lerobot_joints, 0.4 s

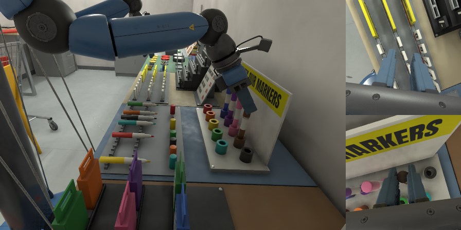R joints -18 21 77 -14 -66 -155, 664 -79 138, 57 -5 -82, -9 -100 0, 18. L joints 20 -18 130 -16 -92 -144, 347 380 173, 22 38 -90, 87 -50 0, 27. Torso joints 802. Base. Camera 453 -544 346, 2 88 -47, 100 0 5
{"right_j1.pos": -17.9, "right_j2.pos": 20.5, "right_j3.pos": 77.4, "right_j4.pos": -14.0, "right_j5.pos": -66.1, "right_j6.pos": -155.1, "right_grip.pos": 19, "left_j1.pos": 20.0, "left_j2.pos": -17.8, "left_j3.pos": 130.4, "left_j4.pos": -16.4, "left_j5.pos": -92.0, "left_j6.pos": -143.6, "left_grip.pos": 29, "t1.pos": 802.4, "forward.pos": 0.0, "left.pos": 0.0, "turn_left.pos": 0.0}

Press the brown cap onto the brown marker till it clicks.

{"right_j1.pos": -17.6, "right_j2.pos": 22.3, "right_j3.pos": 70.4, "right_j4.pos": -13.6, "right_j5.pos": -62.7, "right_j6.pos": -154.5, "right_grip.pos": 0, "left_j1.pos": 19.5, "left_j2.pos": -16.9, "left_j3.pos": 129.5, "left_j4.pos": -16.6, "left_j5.pos": -92.4, "left_j6.pos": -143.3, "left_grip.pos": 29, "t1.pos": 801.9, "forward.pos": -0.1, "left.pos": 0.0, "turn_left.pos": 0.0}
